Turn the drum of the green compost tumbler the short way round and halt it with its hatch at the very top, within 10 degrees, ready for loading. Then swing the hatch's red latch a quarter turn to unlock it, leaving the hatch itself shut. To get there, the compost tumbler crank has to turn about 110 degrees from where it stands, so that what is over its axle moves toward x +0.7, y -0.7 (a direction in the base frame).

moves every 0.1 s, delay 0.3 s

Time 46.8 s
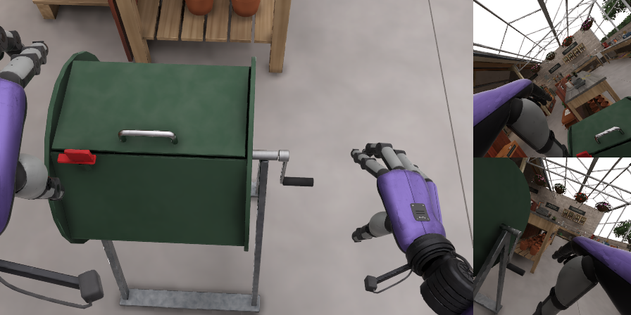C563 R571766357475587542503457590168t527481716i537681719m507683719r478684713l451681680e683723213 L428642334493582557511558419168t527519716i537318718m507317719r478316713l451319680e380669179

done
